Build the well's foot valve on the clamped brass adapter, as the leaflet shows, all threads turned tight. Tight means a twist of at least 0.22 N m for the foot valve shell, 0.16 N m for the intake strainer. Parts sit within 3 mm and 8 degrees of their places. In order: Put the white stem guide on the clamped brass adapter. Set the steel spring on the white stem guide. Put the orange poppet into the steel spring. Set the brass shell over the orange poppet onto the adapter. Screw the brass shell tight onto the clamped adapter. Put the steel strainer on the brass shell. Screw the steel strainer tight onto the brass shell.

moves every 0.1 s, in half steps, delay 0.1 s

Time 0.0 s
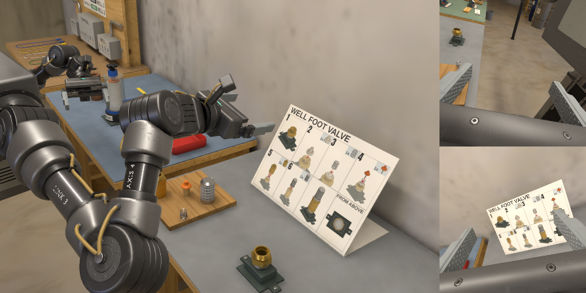C529 R519595462569524568563526427110e466613365 L399634553535522409407496463110e319647616

hold
R500496500 L500496500
R500484500e500484500 L500484500e500484500
R500468500e500470500 L500470500e500468500
R498456501e500458500 L500456500e500458500
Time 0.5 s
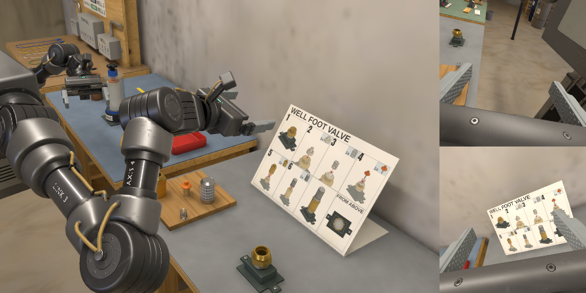C529 R519591462569523568563526427110e467610365 L400630553535522409407496464110e319644616

R497448499e503450501 L497448499e503454501
R500446500e503446501 L497446499e503452503
R500452500e502452499 L500452500e501456502
R500462500e500462500 L501462502e500460500
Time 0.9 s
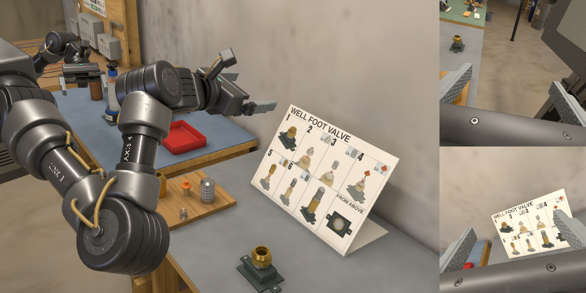C529 R519582462569523568563526427110e467602365 L399620553535522409407496463110e319636616

R500462500e500462500 L500462500e500460500
R500460500e500460500 L500460500e500460500
R500462500e499462498 L500462500e500462500
R500464500e500464500 L500464500e499464498
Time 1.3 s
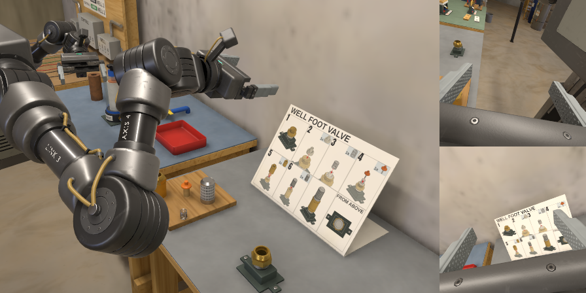C529 R519573462569524568563526427110e467593365 L399612553535522409407496463110e319628616

R500462500e500462500 L500462500e499460498
R500464500e497464499 L500462500e497460499
R498474501e495472497 L500474500e495466497
L500488500
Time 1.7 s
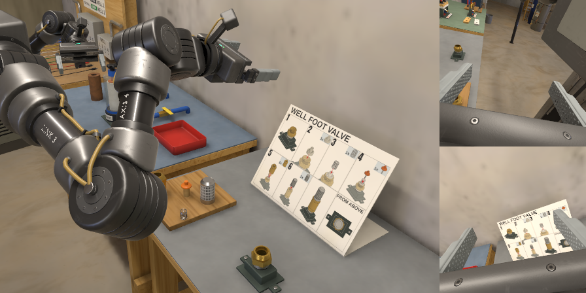C529 R519565462569524568563526427110e467584365 L399604553535522409407496463110e319618616

R500496500
hold
L500498500
hold
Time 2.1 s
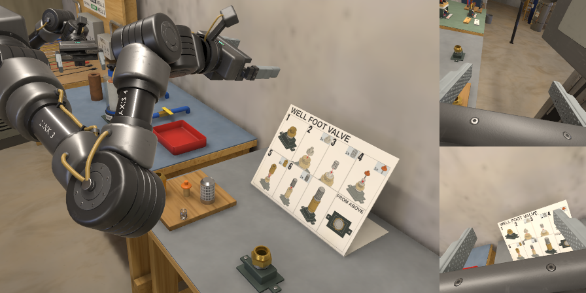C529 R519565462569524568563526427110e466583365 L399604553535522409407496464110e319617616

hold
hold
Re508510510
Re511516515
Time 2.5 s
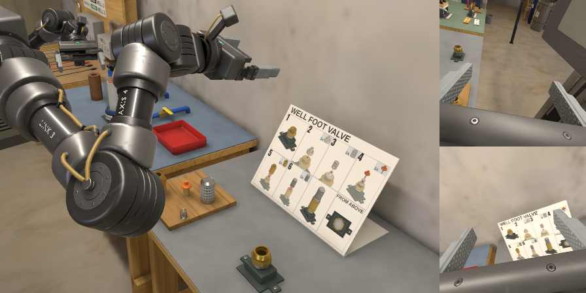C529 R519565462569524568563526427110e467584366 L399603553535522409407496463110e319617616

Re511516515
Re511516515
R500502500501500502460
R500512506502500506460
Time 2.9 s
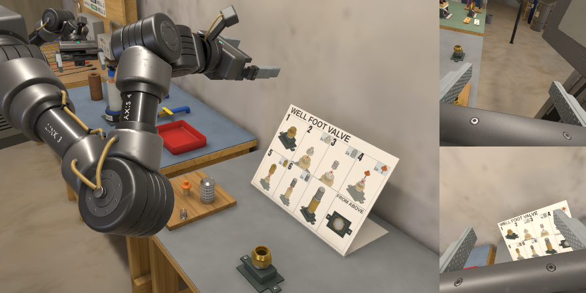C529 R519565462569523568563526427110e469587368 L399603553535522409407496463110e319617616

R503530514504498511460
R506556525507496521469
R510578535508496531500
R509592546510494537500
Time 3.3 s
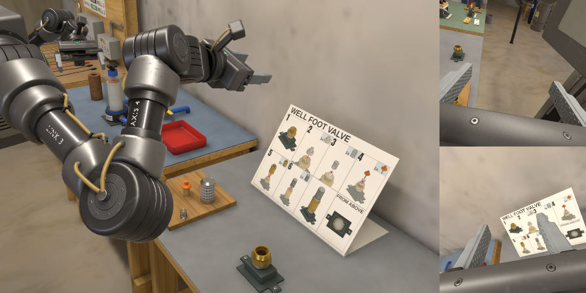C529 R520574466565529570561536429063e469590369 L399603553535522409407496463110e319617616

R504600556510492541500
R496600563510490541500
R489592569508488537500
R481584574505486534500
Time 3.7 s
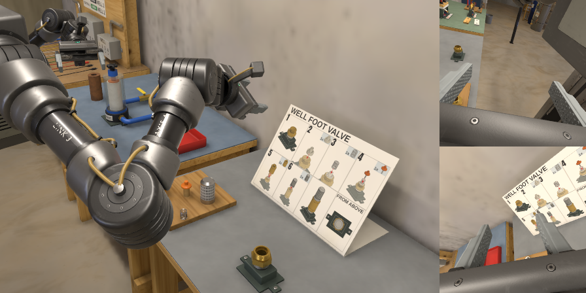C529 R521595478551540576551557436063e470592371 L399603553535522409407496463110e319617616

R475578578504486530500e534502537
R469570582503484528500e537542561
R460566589501482527500e537570580
R455562591498480524500
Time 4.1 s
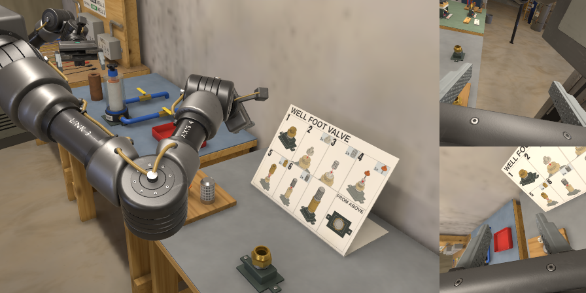C529 R514613497530548582542571443063e478598383 L399604553535522409407496463110e319617616

R448558591497480522500
R445554588494480521500
R442552585491478518500
R436550585491478516500
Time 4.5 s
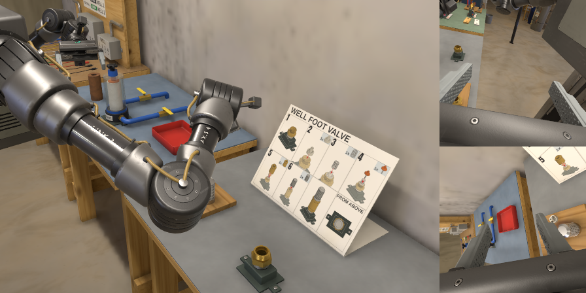C529 R505624514512554584540575447063e483608398 L399603553535522409407496463110e319617616

R433546584489478512500
R431544584487478511500
R432546580484476508500
R430552574479474505500e513498607
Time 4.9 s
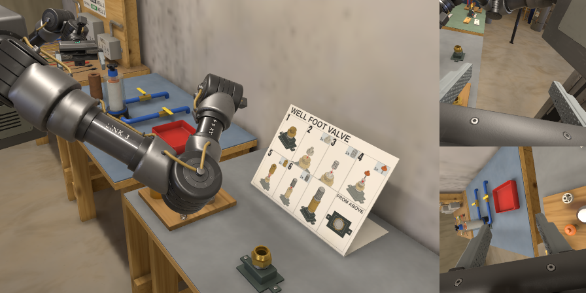C529 R489635535491562578542573447063e488615425 L399603553535522409407496463110e319617616

R431558570474474498500e517478608
R438560559468474492500e520456609
R448560547463474485500e520438611
R477554533463476477500e516426604
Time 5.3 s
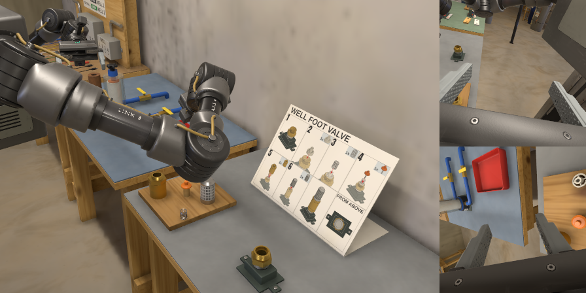C529 R477646547480576562554561442063e491611443 L399603553535522409407496463110e319617616

R508546516463482470500e510422594
R539532502465486463500e506416582
R559526488466490461500e502420569
R573530484468494462500e497428560
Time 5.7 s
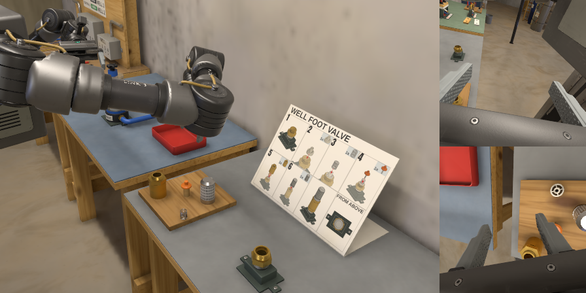C529 R483656549496594534574526437063e494590466 L399603553535522409407496463110e319617616

R572540482471496463500e491444554
R552558487480496473500e487476542 L500498500
R529568492489498485500
R511558494496500493500
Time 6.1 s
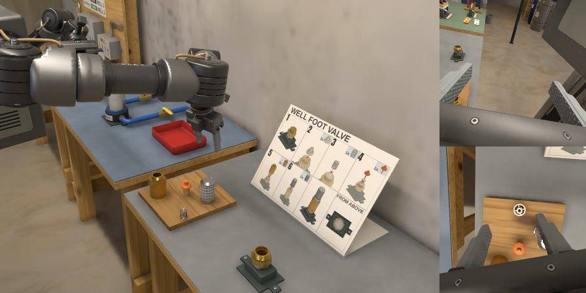C529 R494666547513597520578502437063e492583474 L399603553535522409407496464110e319617616

R501536497
R499518498
hold
hold
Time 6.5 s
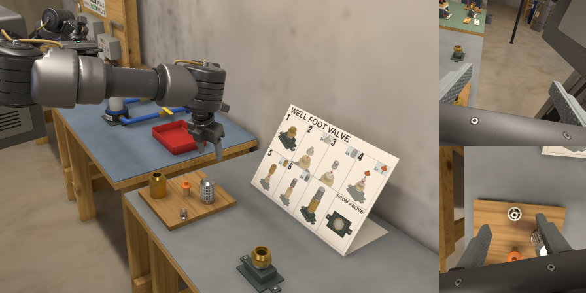C529 R494673546515597519578500437063e490587476 L399603553535522409407496463110e319617616

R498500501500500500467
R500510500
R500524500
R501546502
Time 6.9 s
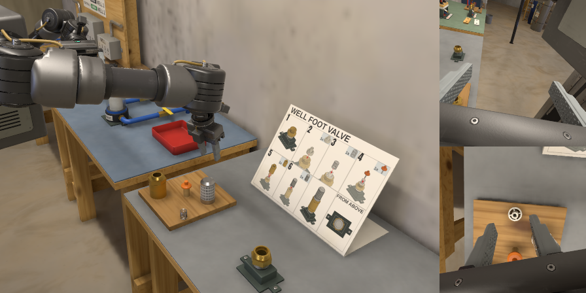C529 R494675546515597519578500437032e490589476 L399603553535522409407496463110e319617616

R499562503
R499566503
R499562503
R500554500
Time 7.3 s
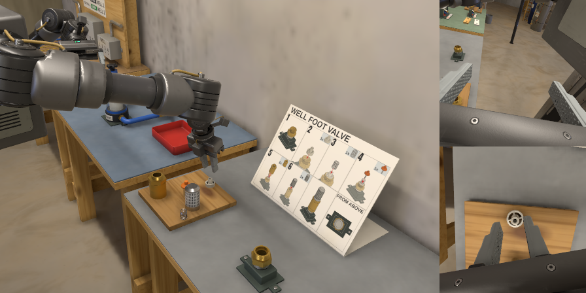C529 R494688547515597518578500437030e487597478 L399603553535522409407496463110e319617616

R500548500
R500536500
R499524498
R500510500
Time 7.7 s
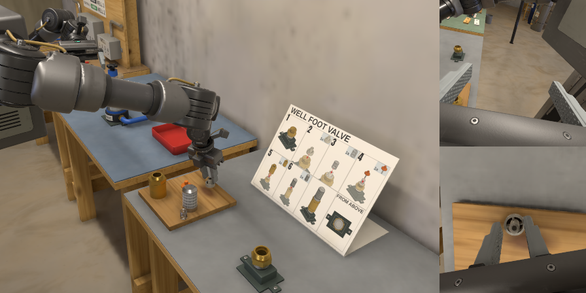C529 R494696547515597518578500437030e484601479 L399603553535522409407496463110e319617616

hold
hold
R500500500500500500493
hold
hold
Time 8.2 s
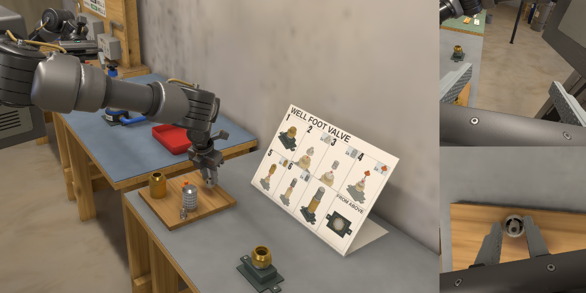C529 R494697547515597519578500437030e484602479 L399603553535522409407496463110e319617616

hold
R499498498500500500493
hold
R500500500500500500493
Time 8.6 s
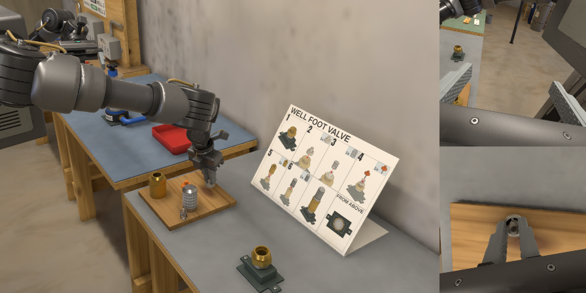C529 R494697547515597519578500437016e484602479 L399603553535522409407496463110e319617616

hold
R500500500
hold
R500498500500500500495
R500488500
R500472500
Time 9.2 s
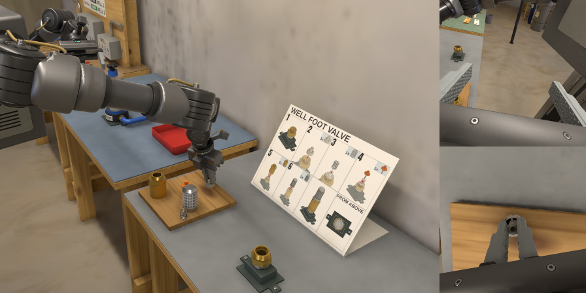C529 R494697547515597518578500437013e484602479 L399603553535522409407496463110e319617616

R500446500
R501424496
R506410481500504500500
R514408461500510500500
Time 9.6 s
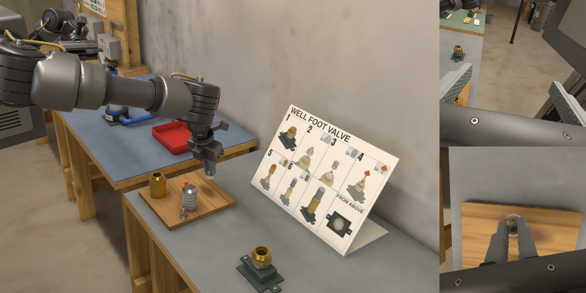C529 R494686547516597519578500437013e487596477 L399603553535522409407496463110e319617616

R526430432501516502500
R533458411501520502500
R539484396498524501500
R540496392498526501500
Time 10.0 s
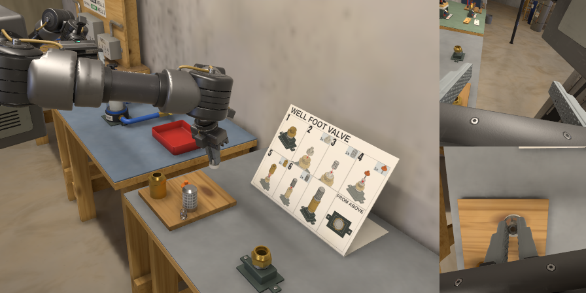C529 R499671534517597518571500429013e495588464 L399603553535522409407496464110e319617616

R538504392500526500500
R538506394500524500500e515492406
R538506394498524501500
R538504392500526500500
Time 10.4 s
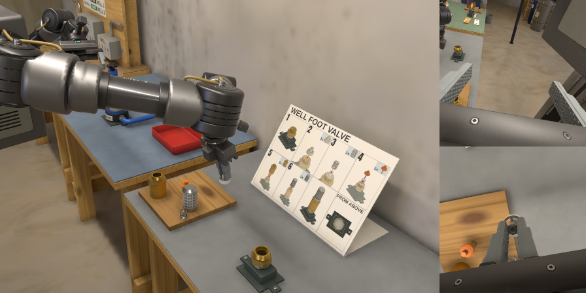C529 R508671508521597513555500416013e499586439 L399603553535522409407496463110e319617616

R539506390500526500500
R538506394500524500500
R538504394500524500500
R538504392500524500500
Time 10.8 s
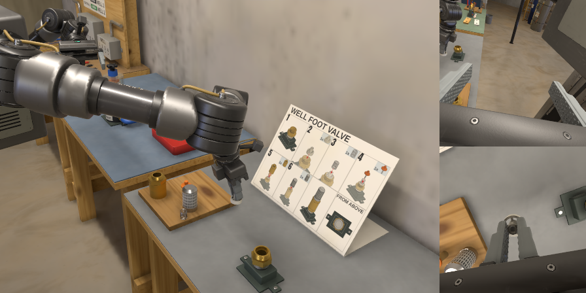C529 R516672485523597509538500408013e498585419 L399603553535522409407496463110e319617616

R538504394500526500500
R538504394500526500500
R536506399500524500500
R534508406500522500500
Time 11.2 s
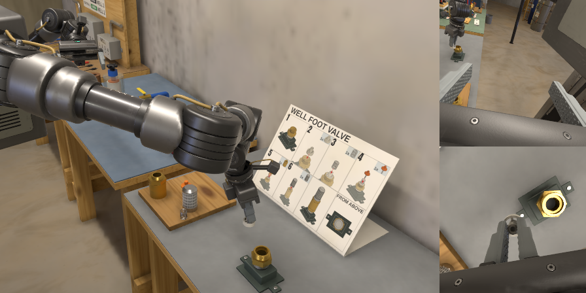C529 R524673462524597505520500402013e493583402 L399603553535522409407496463110e319617616

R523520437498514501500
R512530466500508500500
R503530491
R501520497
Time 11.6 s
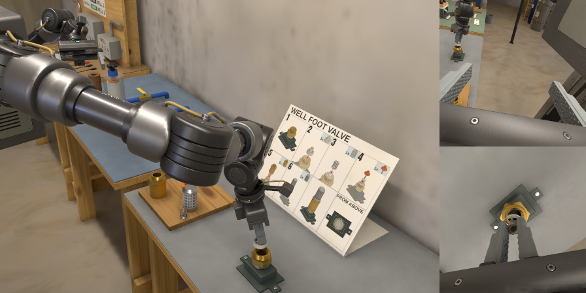C529 R528677451524597503511500401013e491583398 L399603552535522409407496463110e319617616

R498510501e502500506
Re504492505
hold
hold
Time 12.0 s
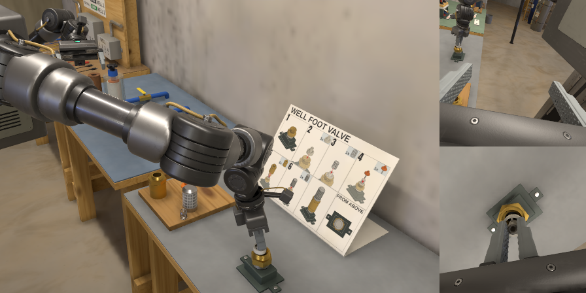C529 R528680450524597503511500401013e491584398 L399603553535522409407496463110e319617616

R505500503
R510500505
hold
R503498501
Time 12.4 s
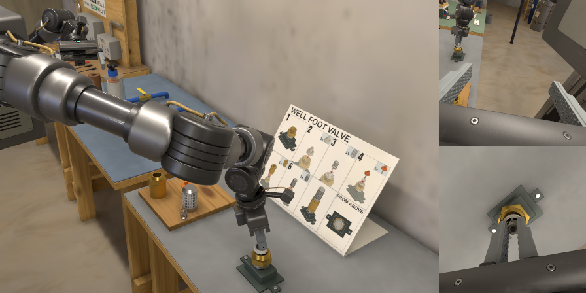C529 R529680451524597503511500401013e492584399 L399603553535522409407496463110e319617616

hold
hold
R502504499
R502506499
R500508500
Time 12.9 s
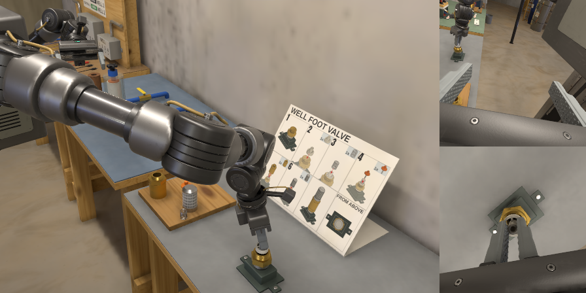C529 R529680451524597503511500401013e492584399 L399603553535522409407496463110e319617616

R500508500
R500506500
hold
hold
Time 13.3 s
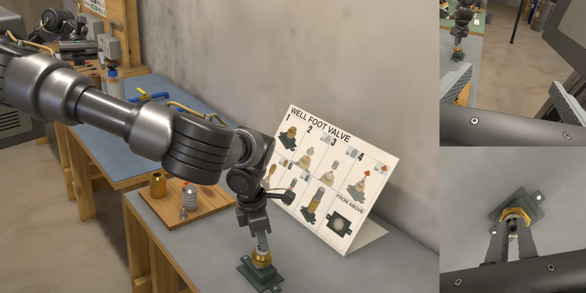C529 R529681451524597503511501401013e492584399 L399603553535522409407496464110e319617616

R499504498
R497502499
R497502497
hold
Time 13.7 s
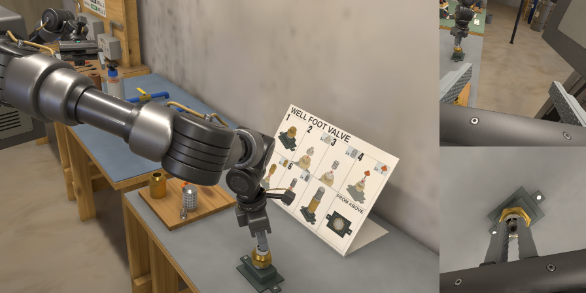C529 R529682451524597503511500401013e492584399 L399603553535522409407496463110e319617616

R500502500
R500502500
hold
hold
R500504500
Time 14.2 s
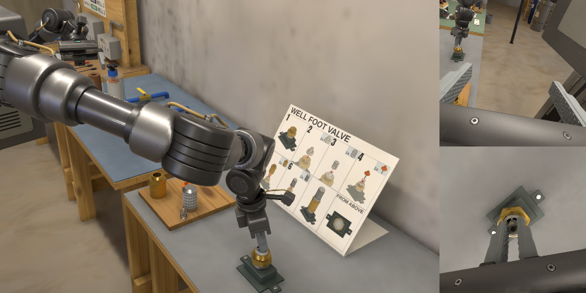C529 R529682451524597503511500401013e492584399 L399603553535522409407496463110e319617616

R500508500500500500515
hold
R500502500
hold
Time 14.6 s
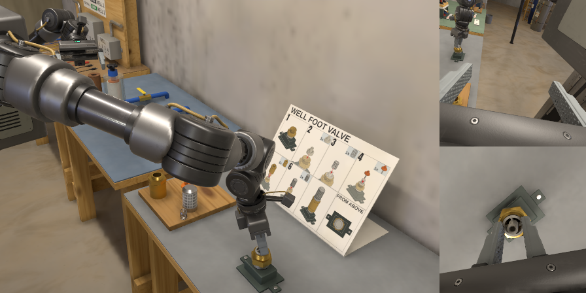C529 R529683451524597503511500401028e492585399 L399603553535522409407496463110e319617616

hold
hold
R500488500
R496474501
R485460513499494498500
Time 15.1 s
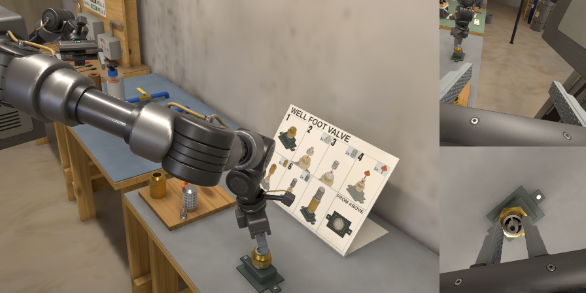C529 R529681451524597503511500401028e492584399 L399603553535522409407496463110e319617616

R468456530499488498508
R444474555499482498500
R428500568499476498500
R419514578501472497500
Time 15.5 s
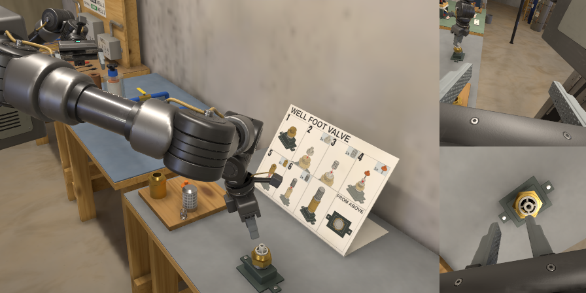C529 R518675461525597506524500403036e493583402 L399603553535522409407496463110e319617616

R419516578501470497500
R419514578501470497500
R418512576501472497500
R415514579501472497500e512526574
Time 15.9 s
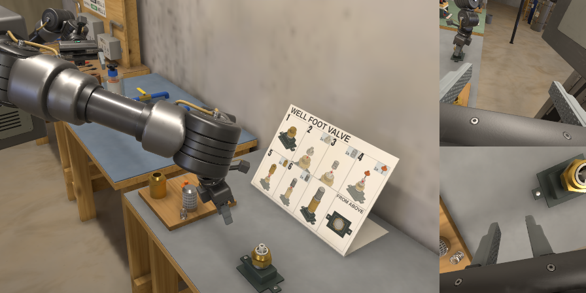C529 R501678478525596512544500410036e496589414 L399603553535522409407496464110e319617616

R419514578501472497500e510524579
R417512579501472497500
R418514576501472497500
R428518568504476499500
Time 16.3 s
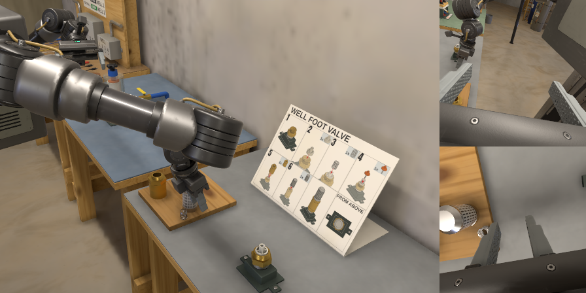C529 R484681495524595518561499421036e497595432 L399603553535522409407496464110e319617616

R439522556502480499500
R463524534502488499500
R484524514502494499500
R498516501500498500500
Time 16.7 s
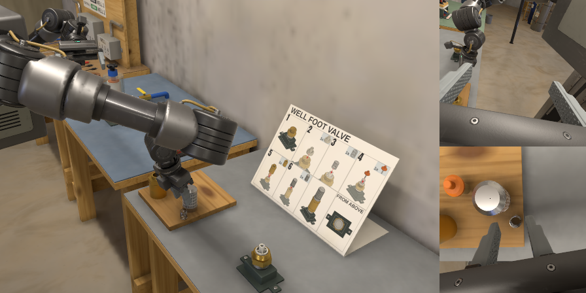C529 R475686503523595522569500428036e495601441 L399603553535522409407496463110e319617616

hold
hold
hold
R502512499
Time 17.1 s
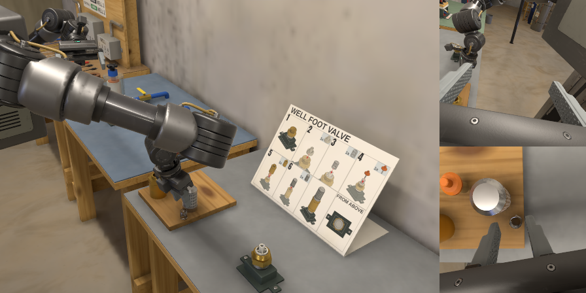C529 R475687503523595522569500428036e495602440 L399603553535522409407496463110e319617616

R504524499
R504538499
R501544497
R501536497
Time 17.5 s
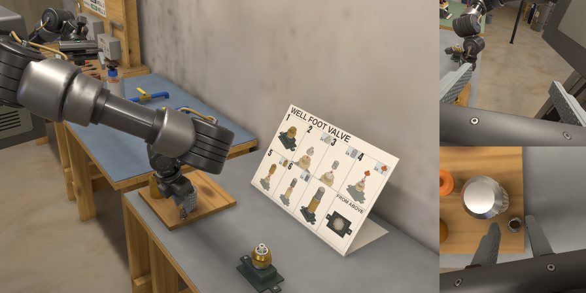C529 R476693503523595521569500428036e494605439 L399603553535522409407496463110e319617616

R500524500
R500510500
hold
R500500500
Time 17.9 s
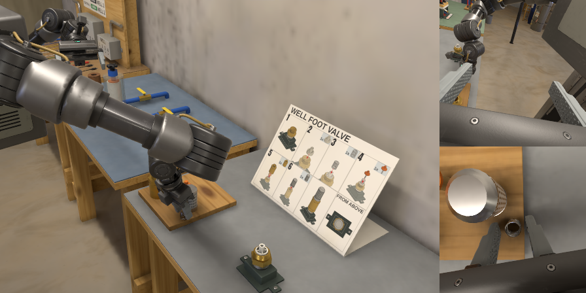C529 R476698503523595522569500428036e492608438 L399603553535522409407496463110e319617616

R500500500500500500495
hold
hold
R500500500500500500495
hold
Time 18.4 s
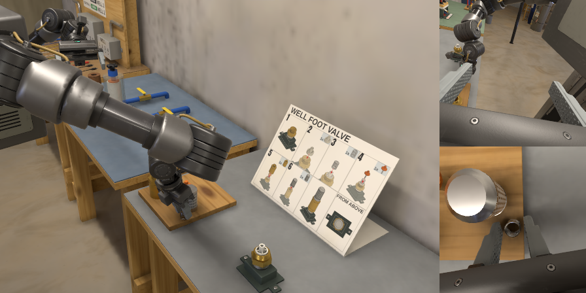C529 R476698503523595522569500428027e492608438 L399603553535522409407496463110e319617616

R500500500500500500495
hold
R500500500500500500495
hold
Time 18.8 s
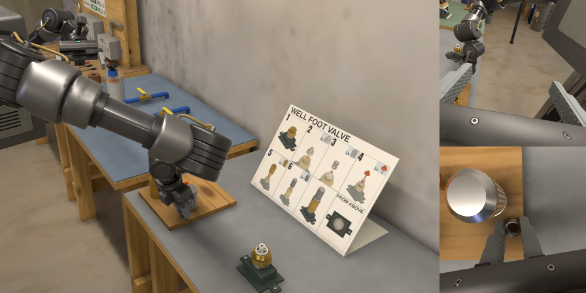C529 R476698503523595522569500428020e492608438 L399603553535522409407496463110e319617616

hold
hold
R500500500500500500495
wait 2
R500488500
R501474497
R518458484500506500500e515466489
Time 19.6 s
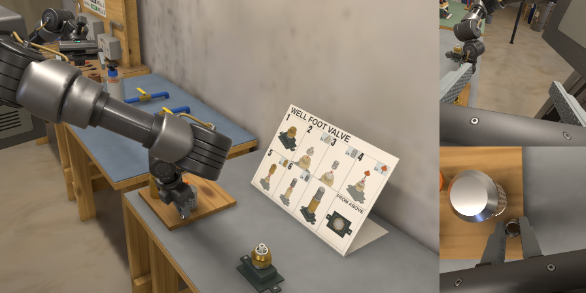C529 R476695503523595522569500428020e493607438 L399603553535522409407496463110e319617616

R535450465500514500500
R558454447500520500500
R574464431500524500500
R582470424500528500500
